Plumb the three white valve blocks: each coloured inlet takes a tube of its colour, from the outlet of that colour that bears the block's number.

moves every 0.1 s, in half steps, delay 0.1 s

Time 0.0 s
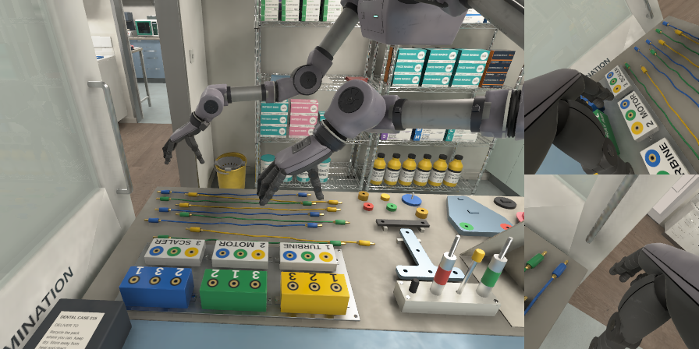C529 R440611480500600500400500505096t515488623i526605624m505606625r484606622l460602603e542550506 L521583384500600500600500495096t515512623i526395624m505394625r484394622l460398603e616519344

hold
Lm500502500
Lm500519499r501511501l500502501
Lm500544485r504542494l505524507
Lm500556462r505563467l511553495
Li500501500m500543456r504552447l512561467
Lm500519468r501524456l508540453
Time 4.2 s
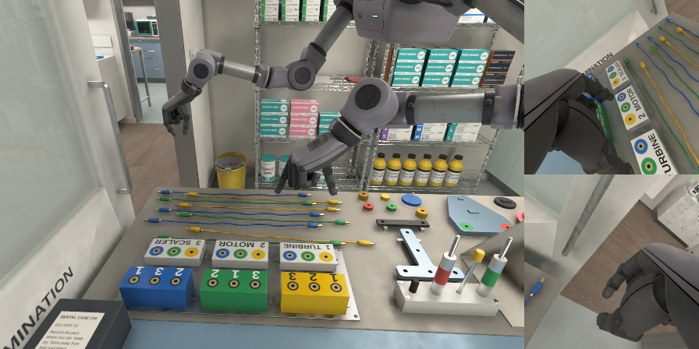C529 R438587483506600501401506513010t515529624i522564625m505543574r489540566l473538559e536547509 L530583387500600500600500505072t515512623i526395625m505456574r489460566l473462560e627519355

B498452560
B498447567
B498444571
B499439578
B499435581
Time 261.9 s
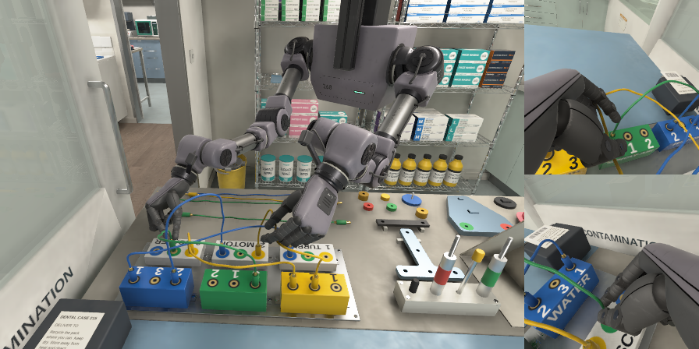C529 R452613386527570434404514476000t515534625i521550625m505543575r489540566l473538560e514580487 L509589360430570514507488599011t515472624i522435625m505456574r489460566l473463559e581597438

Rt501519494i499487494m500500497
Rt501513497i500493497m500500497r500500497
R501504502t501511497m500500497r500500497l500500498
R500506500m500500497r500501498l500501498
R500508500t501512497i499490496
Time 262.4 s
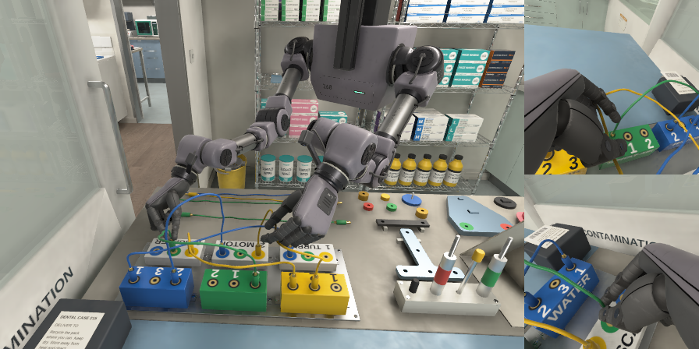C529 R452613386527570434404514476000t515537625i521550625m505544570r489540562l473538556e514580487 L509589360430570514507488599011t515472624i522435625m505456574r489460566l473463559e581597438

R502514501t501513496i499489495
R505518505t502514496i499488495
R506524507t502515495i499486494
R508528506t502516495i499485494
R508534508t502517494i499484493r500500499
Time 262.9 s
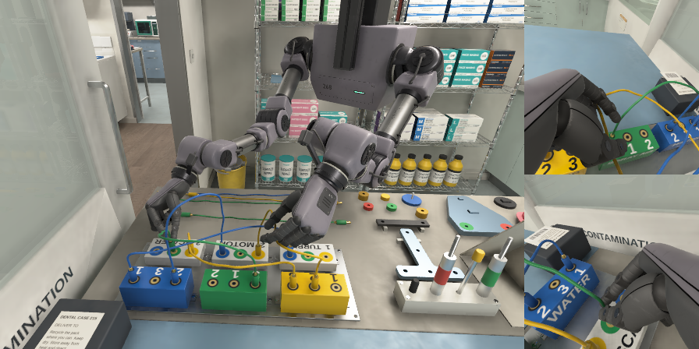C529 R452614386527570434404514476000t515537625i521550625m505544568r489541561l473538555e515581487 L509589360430570514507488599011t515472624i522435625m505456574r489460566l473463559e581597438

R510538508t502519493i499483492
R513542509
R513546511t502522492i498481491m500500499l500500499
R516552512
R516554512t502524491i498478489r500501499
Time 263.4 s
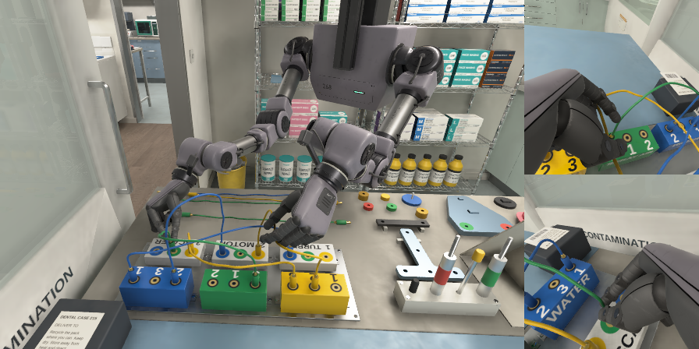C529 R452616386527569433404513476000t515536625i521551626m505544568r489541560l473539555e515582488 L509589360430570514507488599011t515472624i522435625m505456574r489460566l473463559e581597438

hold
Rt501526490i498475488m500501499
R511540509t502527489i498475487r500500499l500501499
Rt502528488i498473486m500500498
Rt502529487i498473485r500500499
R510532506t502530487i498472484m500500498r500500498l500500499
R507522504t502529488i498473485m500501498r500501498l500500498
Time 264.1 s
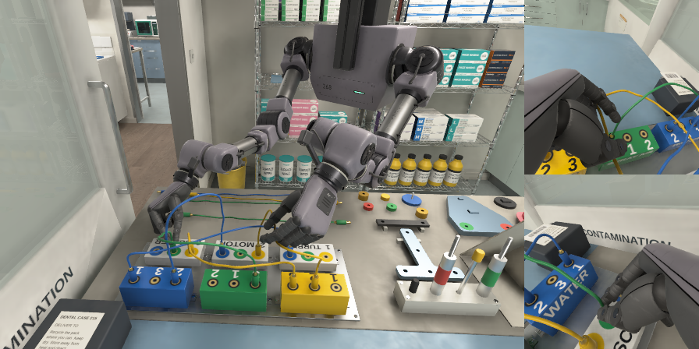C529 R452616386527569433404513476000t517536625i521551626m505544566r488542559l472539553e516583489 L509589360430570514507488599011t515472624i522435625m505456574r489460566l473463559e581597438

R505512503506500498500t501527489i498475487m500501498r500501498l500501498
R504504501t501525490i498476488
R502494499t502524491i498477489m500500499
R500488500t502522491i498478489r500500499
R498488499t503521492
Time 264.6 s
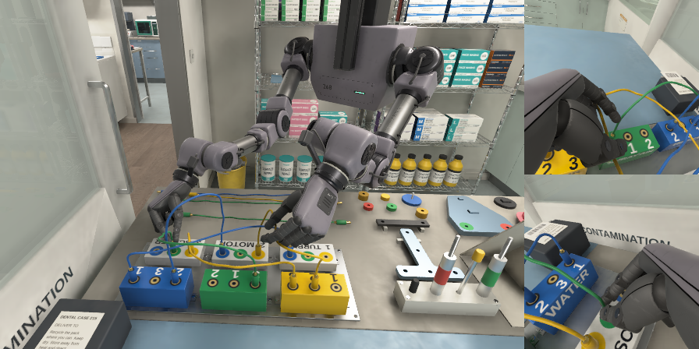C529 R453616386527570435404515476000t514538624i521552626m505545563r488543556l472540551e515581487 L509589360430570514507488599011t515472624i522435625m505456574r489460566l473463559e581597438

Ri498478490
Rt505511497i499485494
Rt505506498i499491496
Rt505503500i500493497r500500501
Rm500500501
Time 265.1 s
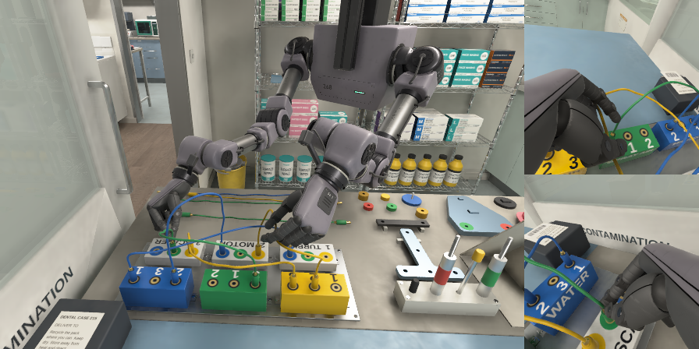C529 R452615386527571435404515476000t511544623i520547624m505545563r488543556l472540551e515580487 L509589361430570514507488599011t515472624i522435625m505456574r489460566l473463559e580597438

R499496498r500500502l500499501
R501494496t505506499i500491497
hold
Rt505508498i499489496r500500499l500500499
Rt505508497i499487494m500500499l500501499
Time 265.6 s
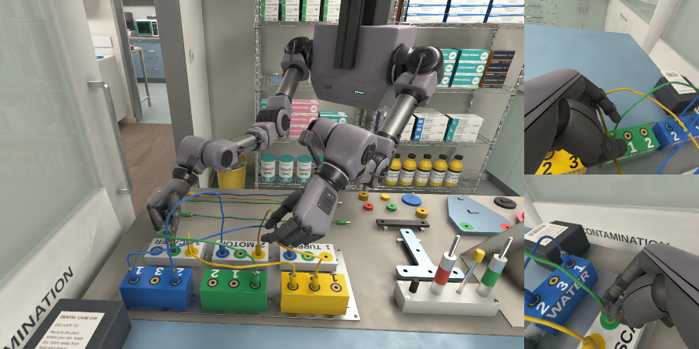C529 R453614386527571435404515476000t511545623i521549625m505545564r488543558l472539552e515580487 L509589361430570514507488599011t515472624i522435625m505456574r489460566l473463559e581597438

Rt505509497i499486494
Rt505511496i499485493
Rt505506498i499490496m500500501
Rt504504499i499491496m500499503r500499502l500499502
Rm500499504r500499503l500499503
Rr500499503l500499503
Rm500500502r500499502l500499502 L499498498
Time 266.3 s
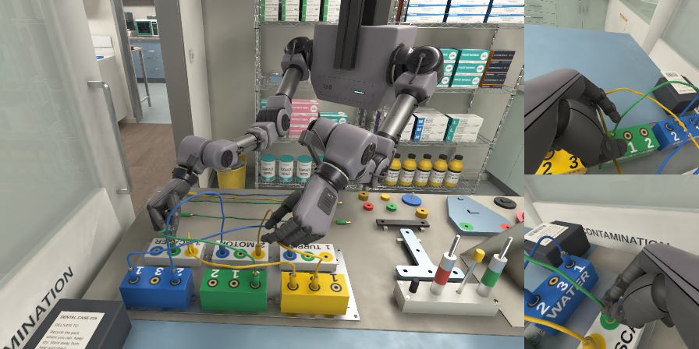C529 R452614386527571435404515476000t511545623i520548625m505544566r488542558l472539553e514580487 L509589361430570514507488599011t515472624i522435625m505456574r489460566l473463559e581597438

R499496496t505500500i500497499m500500503r500499503l500499502 L498492501498500494500
R499498496t504491501i501509501m500500505r500499505l500499504 L496486501495500489500
Rt504485501i502518502m500500506r500499506l500499504 L491476505493500483500
Rt504485501i501517500l500499504 L489468507492500479500
R502500499t504486501i501511500 L489466507494500477500
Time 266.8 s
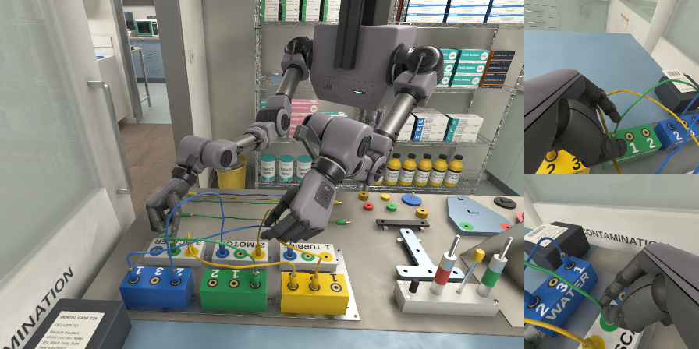C529 R452614386527571435404514476000t512539624i521554626m505544572r489540564l473538558e514580487 L509587361435575512506490599011t515472624i522435625m505456574r489460566l473463559e577594439

R499498504t502493500i500503499m500500501 L489466507493500475500
R495490512t500499500 L489468507493500475500
R492480517502500499500i500499500 L490466509491500475500
R486466526512500505500t499502500 L490466509491500475500
R481450536522500511500 L490468509491500475500
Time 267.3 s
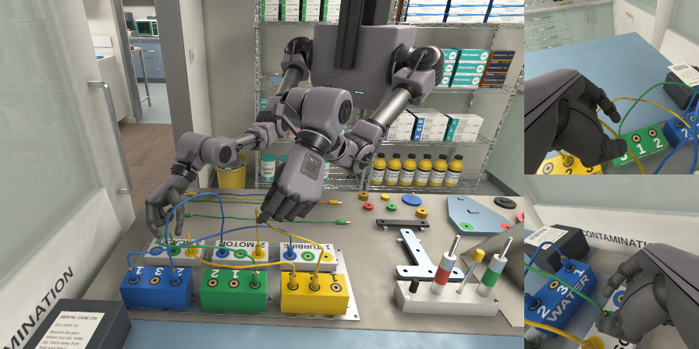C529 R451612387527571435404515476012t515527624i522565625m505544574r489540566l473537560e515581488 L507579363453588507505495600011t515472624i522435625m505456574r489460566l473463559e567584439

R477426544536500517500 L488468508494500477500
R472408551546498523500 L488468508494500477500
R461398554549494528500 L488466508491500475500
R449402557549488528500 L489468507491500475500
R437410557545480527500 L489470507492500477500
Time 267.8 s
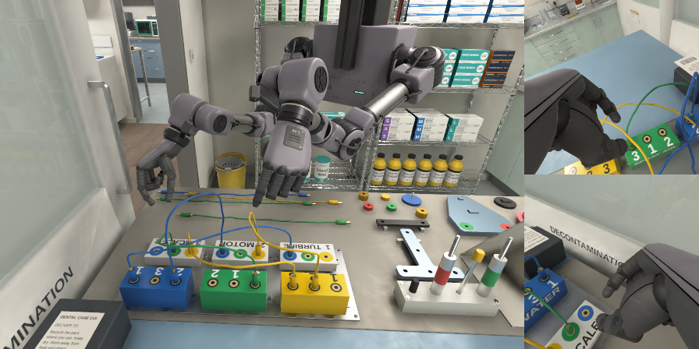C529 R444594400514590460403505478011t515528624i522564626m505544574r489540566l473537560e512574484 L505571364472596501504501600011t515472624i522435625m505456574r489460566l473463559e558574441

R433420551535476524500 L489472507494500479500
R445440540526478518500 L491478506495500483500
R463464525515486510500 L495486504497500488500
R482484511508492506500
hold
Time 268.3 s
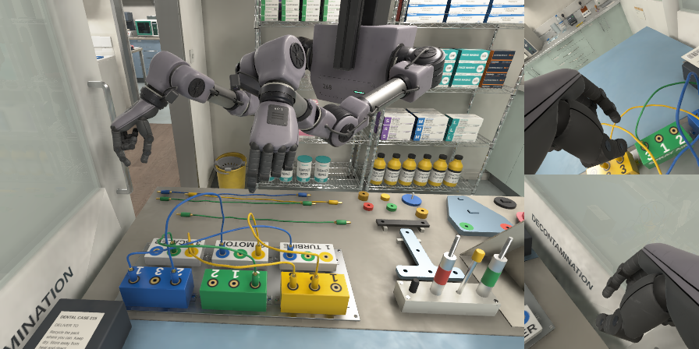C529 R430576412501599487408496462011t515528624i522564626m505544574r489540566l473537560e502561483 L503565366489599496504505600011t515472624i522435625m505456574r489460566l473463559e554566442

hold
hold
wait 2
R502502501
hold
hold
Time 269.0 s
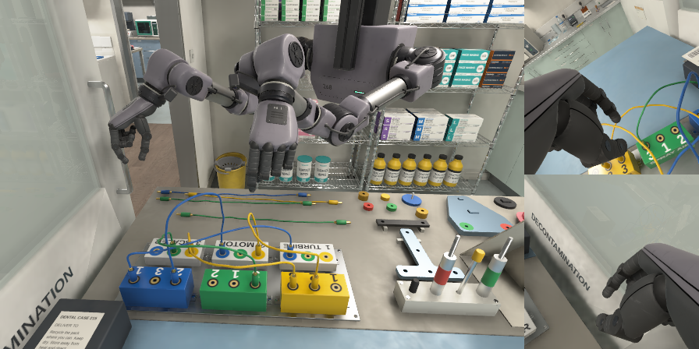C529 R429576413499599488408495461011t515528624i522564626m505544574r489540566l473537560e502560484 L503565366489599495504505600011t515472624i522435625m505456574r489460566l473463559e554565442

hold
B500499501
R500502500 B497495504
B493486511
B488476520
L499502504 B483466529
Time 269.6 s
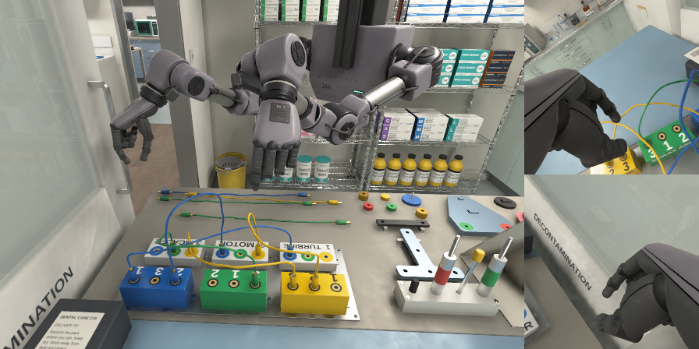C529 R430576413500599488409495459011t515528624i522564626m505544574r489540566l473537560e502561485 L505565367489599495502505600011t515472624i522435625m505456574r489460566l473463559e554565443

B479457536
B475450542
B473444547
B471438551
B470436553
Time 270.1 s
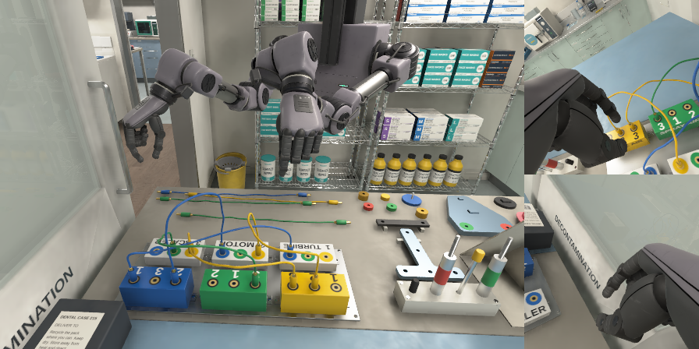C529 R437576416501599489416495446011t515528624i522564626m505544574r489540566l473537560e498561496 L518565382490599494488505599011t515472624i522435625m505456574r489460566l473463559e555566462

B470435554
B470436554
B471439551
R499498498 B473443548
B477451541
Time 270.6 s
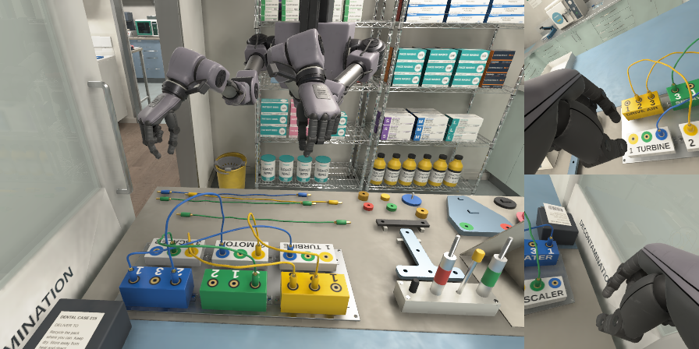C529 R445576422503599489427495432011t515528624i522564626m505544574r489540566l473537560e490561512 L531565404491599492470505595011t515472624i522435625m505456574r489460566l473463559e552566490

B479457536
B483466529
B488476521
B493485513
hold
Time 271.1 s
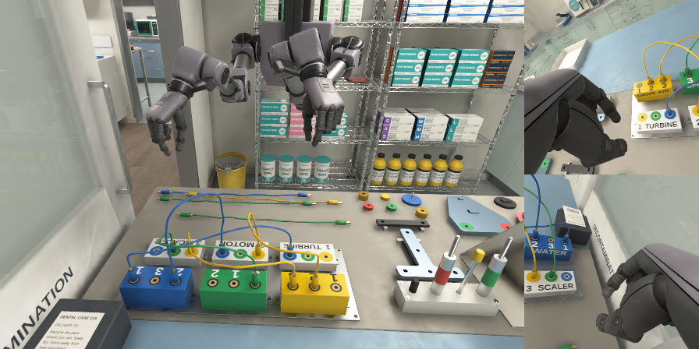C529 R449576426505599490435495424011t515528624i522564626m505544574r489540566l473537560e483561521 L536565417492599491460505591011t515472624i522435625m505456574r489460566l473463559e548566506

hold
hold
hold
hold
hold
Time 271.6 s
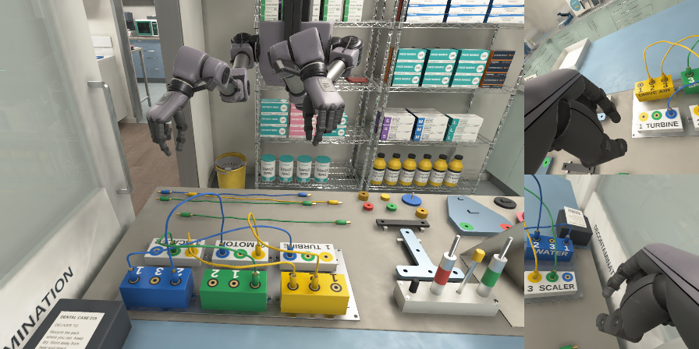C529 R449576426505599489435495424011t515528624i522564626m505544574r489540566l473537560e482561521 L536565417492599491459505591011t515472624i522435625m505456574r489460566l473463559e548566507

R502518501502496506500 L509522502500502494500
R505538503504490514500 L519548503501504487500
R508566506506486521500 L533582506502508479500
R510580506507482527500 L543600507501510473500
R510592508510480528500 L546612508502510468500
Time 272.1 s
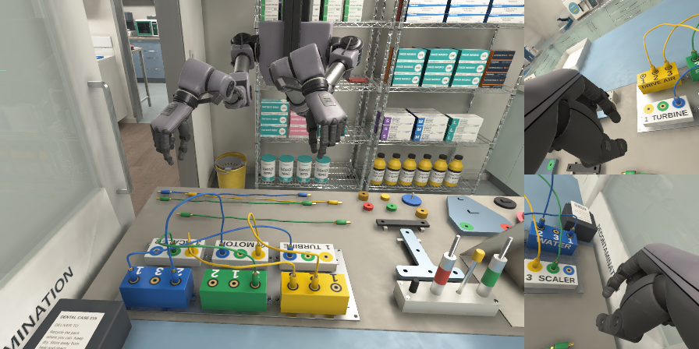C529 R449585426495600492442491419011t515528624i522564626m505544574r489540566l473537560e485566523 L541576418503600492464508593011t515472624i522435625m505456574r489460566l473463559e549572509

R510592508508478529500 L546616510502510468500
R510592508508478529500 L548614508502510468500
R510590508508478531500 L548614508502510468500
R510590508508480529500 L545610506502510470500
R508584506507482527500 L541602507501510473500
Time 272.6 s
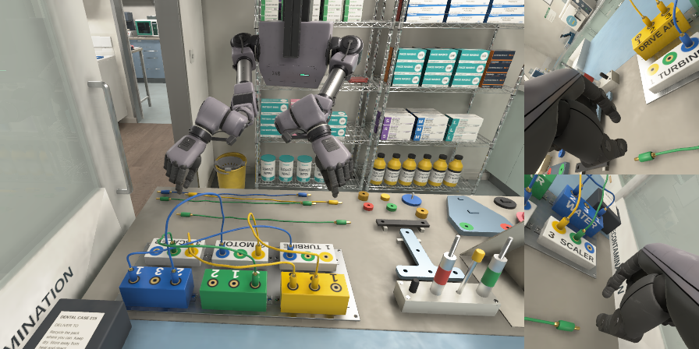C529 R451608428470595496462484409011t515528624i522564626m505544574r489540566l473537560e490579529 L554605420529595493476515596011t515472624i522435625m505456574r489460566l473463559e554589519

R505562505505486519500 L533578506501508479500
R505540503504490514500 L520552505500506485500
R502518501 L508522500
R500506500501498502500 L502508499
hold
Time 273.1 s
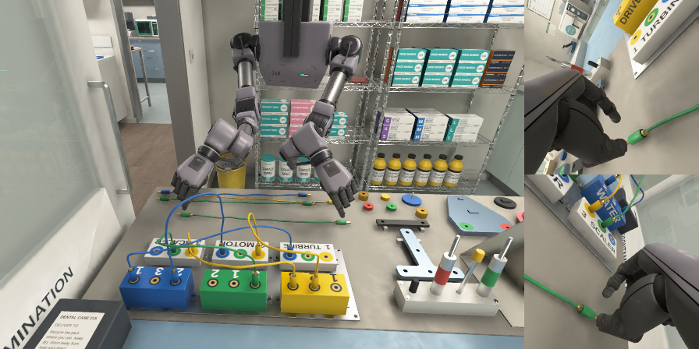C529 R452620429458591496473483405011t515528624i522564626m505544574r489540566l473537560e492585533 L561620421542590492483517597011t515472624i522435625m505456574r489460566l473463559e558597525

hold
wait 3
R498498499
hold
hold
hold
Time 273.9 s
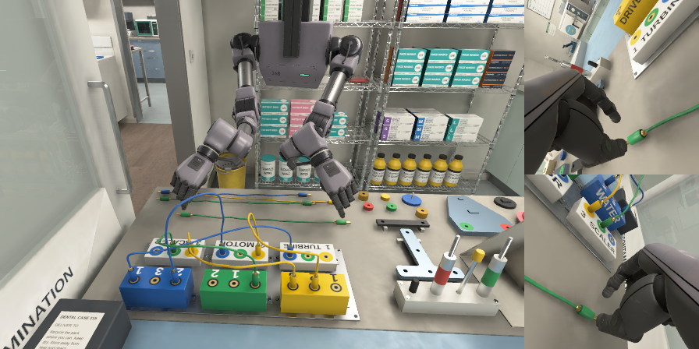C529 R452620429458591496473484405011t515528624i522564626m505544574r489540566l473537560e492584533 L561620421542591492483517597011t515472624i522435625m505456574r489460566l473463559e558597525

R502506501500500506500 L500504500500500494500
R502510501500500515500 L498508501500500485500
R504516501501500520500 L496514501498500478500
R504518501503500526500 L494518502499502473500
R504522501504500530500 L494524502498502471500
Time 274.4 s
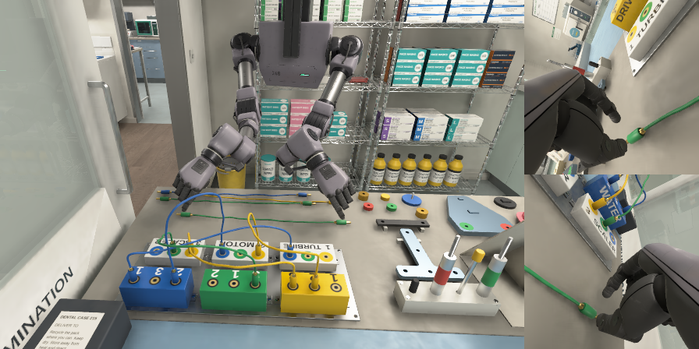C529 R452621429450587497474481405011t515528624i522564626m505544574r489540566l473537560e493585534 L561621421549587491484519597011t515472624i522435625m505456574r489460566l473463559e557597525

R506524500502500531500 L496524501498502471500
R504526501501500527500 L498528501499500473500
R504528499501498520500 L498528501499500480500
R502524499501498512500 L498524501499500488500
R502516499500500506500 L498516501500500494500
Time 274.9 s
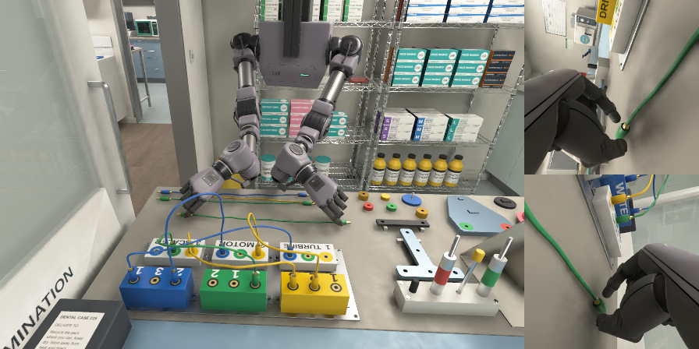C529 R452627429430572498480478405011t515528624i522564626m505544574r489540566l473537560e493585533 L560627421569572490490522597011t515472624i522435625m505456574r489460566l473463559e556596524

R500508500501500502500
hold
Rt502500500 L502506501
Rt503500500 Lt503500500
Rt503501500i500498500 Lt503498500i500501500
Rt502504500i500495500 Lt503495500i500504500
Lt502495500
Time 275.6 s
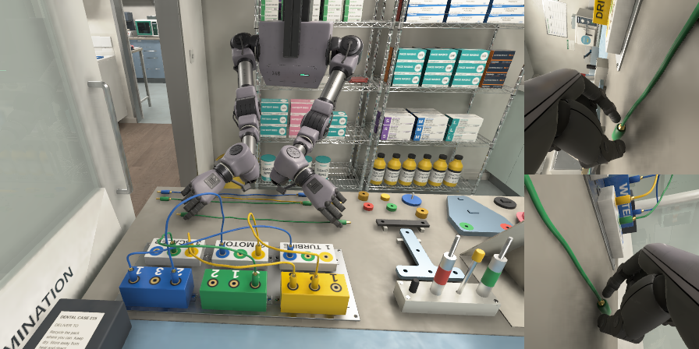C529 R452628429429571498480478405011t513528624i522564626m505544574r489540566l473537560e493584533 L560628421570571491491522597011t513472624i522435625m505456574r489460566l473463559e556595523

Ri500495500 Li499504500
Rt502504500i500495500 Lt502496500i499504500
Ri500495500 Lt502496500i499504500
R499504502t502504501i500494500 Lt502496500i499505500
Rt502501500i500498499 Lt502495500i499505500
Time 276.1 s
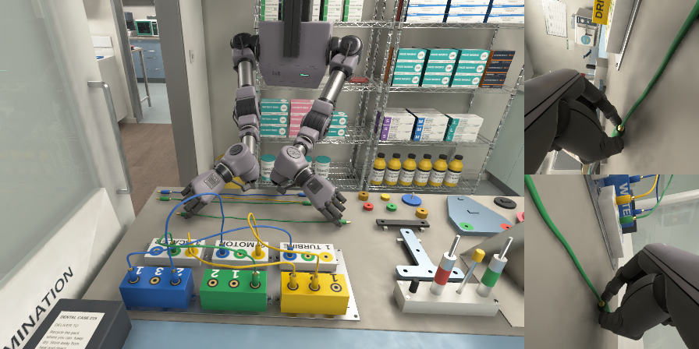C529 R452628429429571498480478405003t514532624i521557626m505544574r489540566l473537560e492584533 L560628421570571491491522597003t513467624i521441626m505456574r489460566l473463559e556595524

Rt502505498i500494497m500500499r500500499l500500499 Lt502497499i500503499
Rt502507497i499493496m500500497r500500497l500500497 L502504501500500500500t502493498i499507497m500500498r500500498l500500498
Rt502508498i499492497 Lm500500497r500500497
Rm500500497r500500497 Lt502492498i499509497m500500497l500500497
Rm500500497r500500497l500500498 Lm500500497r500500497
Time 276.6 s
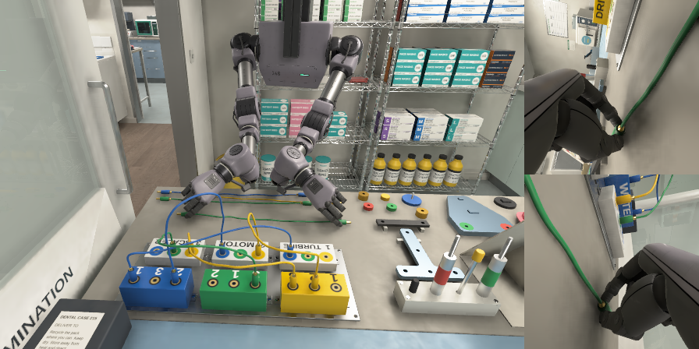C529 R452629429429571498480478405002t513533624i521555625m505544572r489540564l473537557e492584533 L560628421570570490491523597001t513465624i521443626m505456572r489460565l473462558e556595524

Rm500500497l500500498
Rm500500497r500500497l500500498 Lm500500497r500500497l500500498
R499502502499500498500t502509498i499491497m500500497r500501497l500500498 L501500502501500502500t502490497i499510496m500500497r500500497l500500498
R501490502500500492500t503514496i499486495m500500497l500501498 L501490502500500508500t503485495i499514494m500500497l500500498
R501476502499500482500t504516495i499485494m500500497r500501498l500501498 L501476502500500516500t503486496m500500497r500499497l500499498
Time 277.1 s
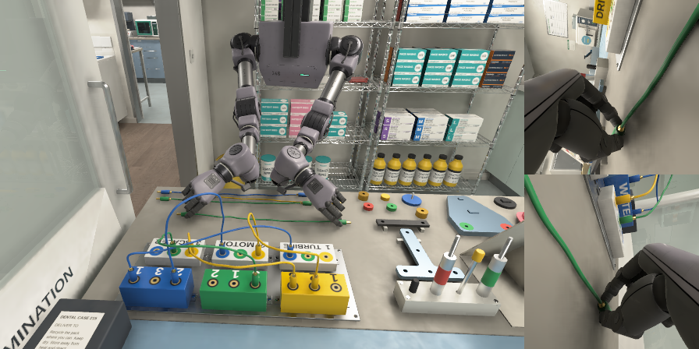C529 R452628429430571498480478405001t513534624i521555625m505544567r489541559l473537554e493584533 L560628421570571490491523597000t513465624i521443626m505456567r489460560l473463554e556596524

R502452499497500468500t503511497i499489496m500500497r500501498l500501498 L496456499502500531500t503491498i500509497m500500497l500499498
R506436498496502454500t503509497i499491496m500501498 L493442498504500545500t503492498i499508498
R512426497493502444500t503511497i499489496m500501498r500501498l500501499 L489432499502500553500t503490497i499509497m500499498r500499499l500499499
R513422501492504442500t503513496i499488495r500501499l500501499 L485430500502498553500t503488496i499511495l500499499
R510408506489512445500t504514495i499486494r500501499 L477422500501496556500t503487496i499513495r500499499
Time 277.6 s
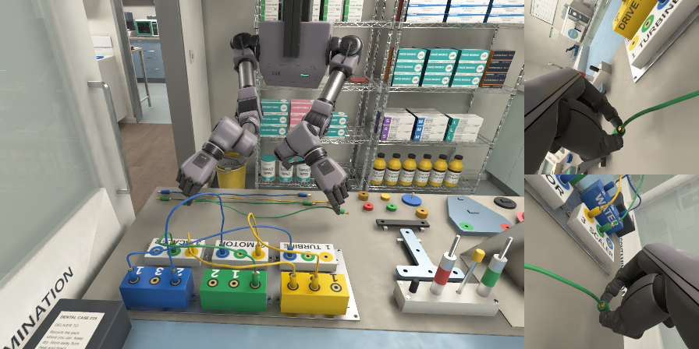C529 R454617429455589496473482405002t513533624i521555625m505545563r488542557l473539552e494585534 L558618421546588491485518597000t513465624i521443626m505456564r488459557l473461552e556596525

R507394511488520447500t504516495i499485493l500501499 L466412497500494554500t504485495i499514494r500499499l500499499
R506380515484530450500 L457400495500490552500t504484495i499516494r500499499
R503376520484536455500 L449396495499488548500t504487496i499514495m500500499
R502372522485542459500i499485494 L445394496498488546500t503492498i499509497
R501368525485542459500 L443390495498488546500t504493498i500507497
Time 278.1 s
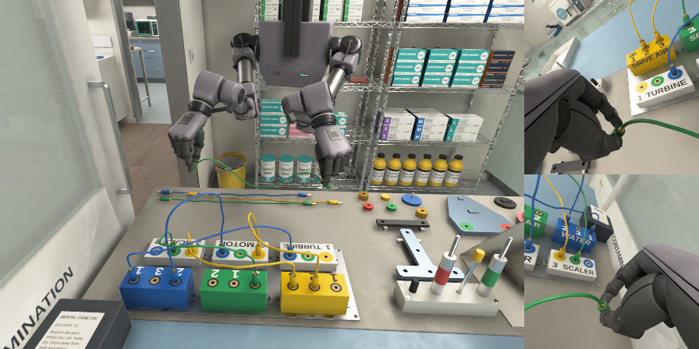C529 R458591432497599488449488415001t513534624i521555625m505545563r488543556l472540551e492579530 L547596420502600491472509596000t512464624i521444626m505455563r488457556l472460551e554588518

R501370525485542459500 L443392495498486546500m500500501r500500501
R500378523485540461500 L445398496498486544500l500500501
R501400518487534466500 L454418498500490537500
R502426514489524476500t504512496i499487494 L466440497499494527500
R502462508496514486500t504508498i499491497 L485470498500496515500
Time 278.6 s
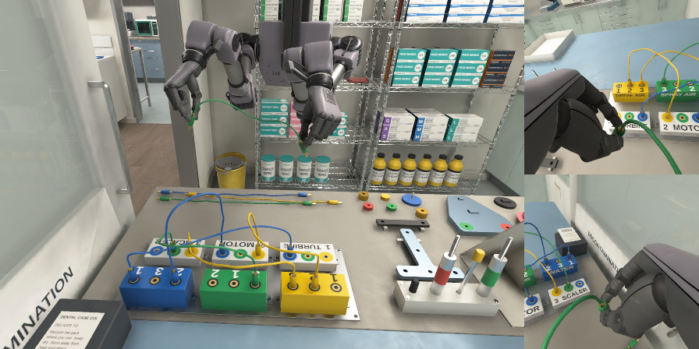C529 R459557438525592469420502440001t513534624i521555626m505545563r488543556l472540551e489568524 L531568419463592487460497592001t513465624i521443625m505455563r488457557l472460552e550575511

Rt504506498i500493497
Rm500500501r500500501l500500501 L500500500
hold
Rt502507498
hold
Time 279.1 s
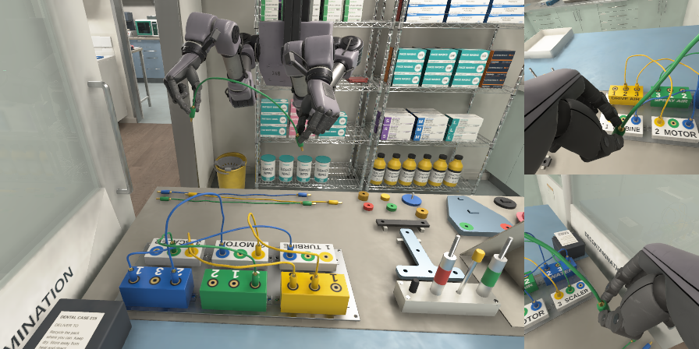C529 R460554438528590467417505444002t515533624i521555625m505545563r488543556l472540552e488565523 L529565419459590486459495591001t513465624i521443626m505455563r488457557l472460552e549573510

L502502499
hold
hold
hold
B502501501
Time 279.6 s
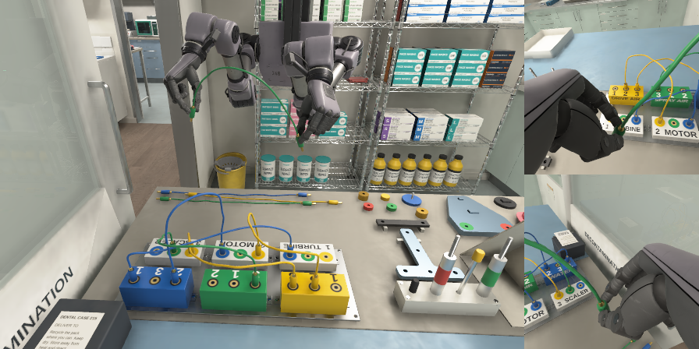C529 R460554438528590467417505444002t514533624i521555625m505545564r488543557l472540552e488565523 L530565419459590486459495591001t513465624i521443626m505455563r488457557l472460552e550573510

B510502507
B524503516
B539506526
B551508534
Rt501508498m500500501 Lt501492498m500500501 B558510539
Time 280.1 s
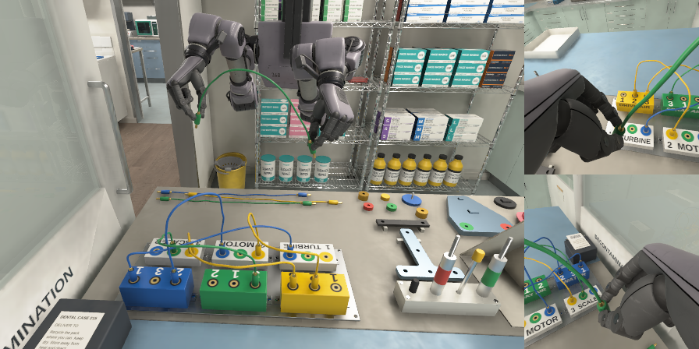C529 R467554423529590469421505439002t514533624i521555625m505545564r488543557l472540552e491565512 L538565407460590484454495589001t513465624i521443626m505455563r488457557l472460552e552573502

B562510542
B560510541
B552508536
R499502504 B543507529
B530505521
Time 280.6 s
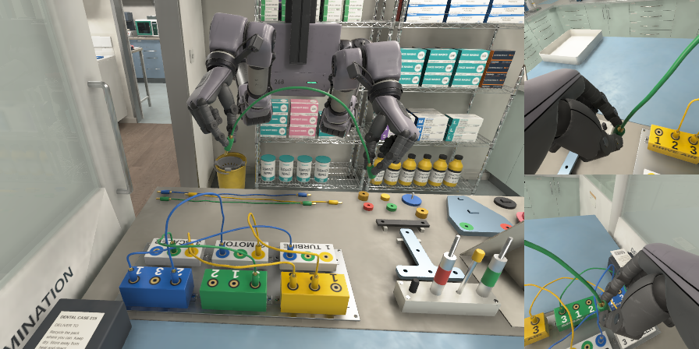C529 R488554387533590473429505430002t514533624i521555625m505545564r488543557l472540552e501565476 L560565381462590479443496582001t512465624i521443625m505455564r488457557l472460552e563573474

B515503511
hold
hold
hold
hold
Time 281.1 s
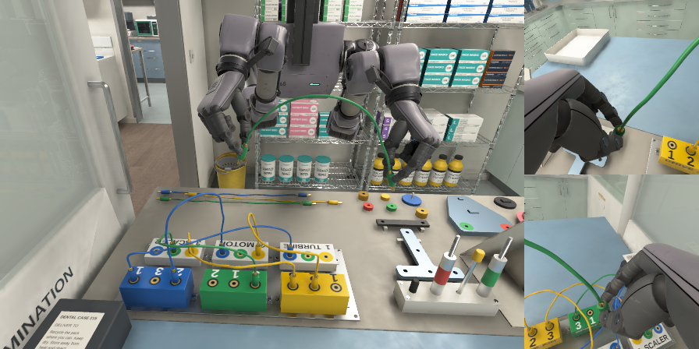C529 R495554378534590474432505427002t514533624i521555625m505545564r488543557l472540552e505565467 L568566374463590478440495580001t512465624i521443625m505455564r488457557l472460552e567573467

hold
hold
hold
R497508488497508497500 L493504496499502504500
R495520474494520491500t501509498i499492497 L483510490498506507500t503491497i499509497
R490534457488532485500m500500499 L472516483497510511500m500500499l500500499
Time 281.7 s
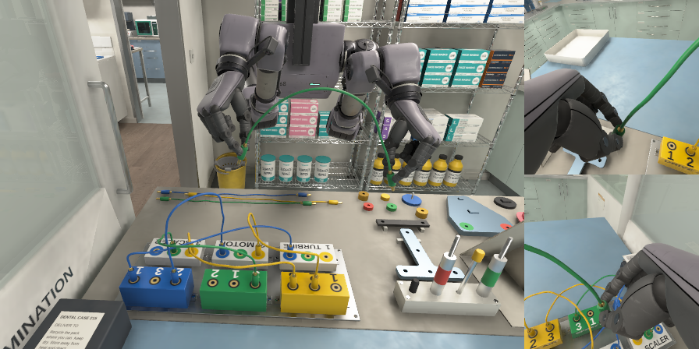C529 R495554377534590473430505428002t514533624i521555625m505545564r488543557l472540552e505566467 L567565374462590478441495580001t512465624i521443625m505455564r488457557l472460552e567573467

R490544447485538481500t502509498l500500499 L467518478496512516500r500500499
R486562442482544480500t503510497i499490496r500500499 L462520475496512518500i499510497
R490576447483544482500t503512497i499488496m500500499 L462522475496512518500t503489497i499512496m500500499
R490594457483540484500t503514496i499486495 L462522475495514518500t503491498i499510497
R495608466486534485500t504516495i499484494 L462522475495514518500t503489497i499511496
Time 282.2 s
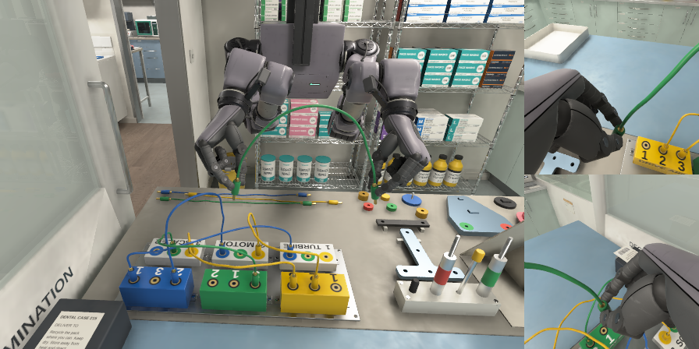C529 R492567363535580451412510454001t513534624i521555625m505545563r488543556l472540551e504569468 L558570368449584480450491586000t512464624i521443626m505455563r488457556l472460551e568574467

R495616474488528487500t504517494i498482492 L463522477495512518500t504486496i499513495
R497612480491524490500t505520493i498479490 L463520477495512518500t504484495i499515494
R496606486494516493500 L465520478496512516500t504482494i498517492
R500588494495508497500 L472516481495510514500t505481493i499519491
R499562498498504499500t505514496i499485494 L479512485496506509500t505480493i498520491
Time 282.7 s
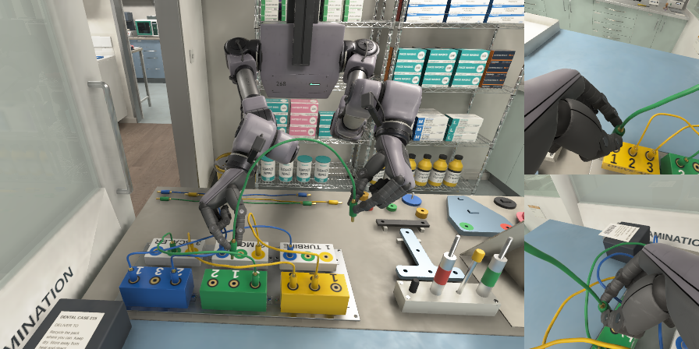C529 R491594356529572437405516475000t511535624i521554626m505545563r488543556l472540551e504578472 L548575362435574483462487592000t512464624i521444626m505455563r488457556l472460551e570574466

R500542500t505509498i499490496 L485508492498504507500t506486495i499513494
R498516501 Lt505491498i499508497
L498500499
R500500500
hold
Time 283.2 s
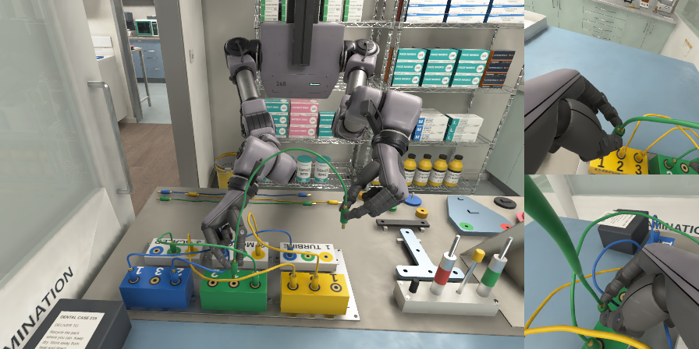C529 R491604356529571435404517476002t512533624i521555626m505545563r488543556l472540551e504580474 L544577360431570484466487593000t512464624i521443626m505455563r488457556l472460551e571574466

hold
hold
hold
hold
R501500502 L499500502
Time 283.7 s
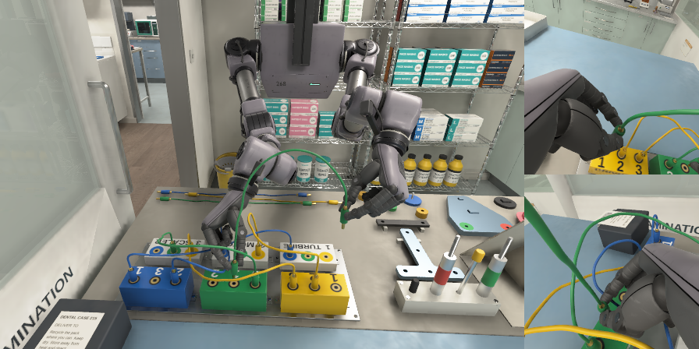C529 R491604356529571435404517476002t512533624i521554626m505545563r488543556l472540551e504580474 L545577360431570484466487593000t513465625i521443626m505455563r488457556l472460551e571574466

hold
R501500502
hold
hold
R500506500
R499512498
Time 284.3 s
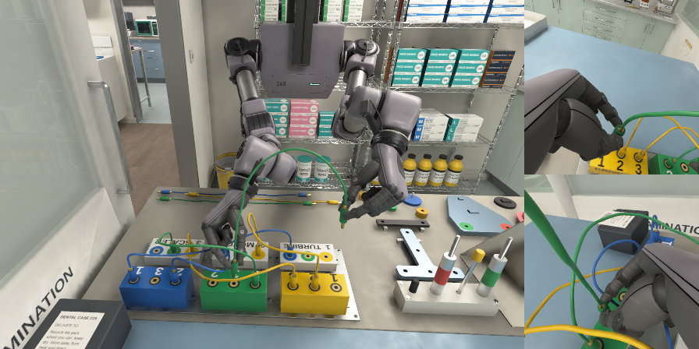C529 R491604356529571435404517476002t512533624i521554626m505545563r488543556l472540551e504580474 L544577360431570484466487593000t513465625i521443626m505455563r488457556l472460551e571574466

R498516499
R499514498
R500514500
R501514502
R500510500
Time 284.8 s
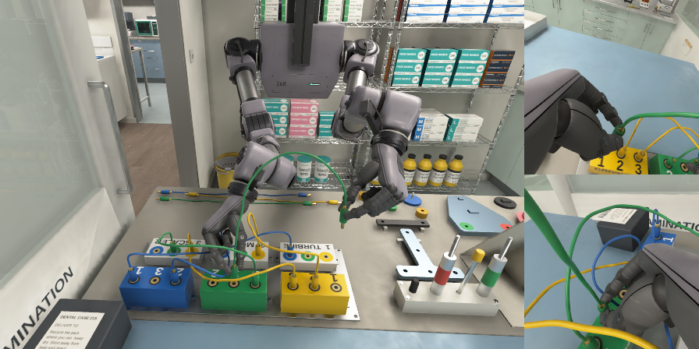C529 R491607356529571435404517476002t512533624i521554626m505545563r488543556l472540551e503581474 L544577360431570484466487593000t513465625i521443626m505455563r488457556l472460551e571574466

R500508500
hold
hold
Rt503513496i499488495
Rt504515495i499486494
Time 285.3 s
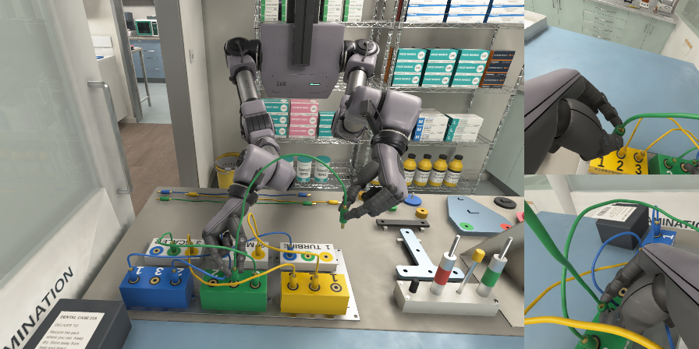C529 R491609356529571435404517476002t513533624i521554626m505545563r488543556l472540551e503581474 L544577360431570484466487593000t513465625i521443626m505455563r488457556l472460551e571574466

Rt504519494i499482492
R498506501t505524491i498477489
R498510501t505526490i498474487
R496514501
R497518503
